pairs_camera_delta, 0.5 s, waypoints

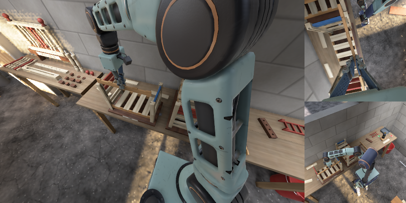R -160 -90 543, 0 60 80, -31 76 -57, 7. Base. Camera 714, 0 -61 -80

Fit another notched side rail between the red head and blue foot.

position x=+0 y=+40 z=+53 rotation rx=-0.4 ry=+0.6 rz=+0.9 grip=-6
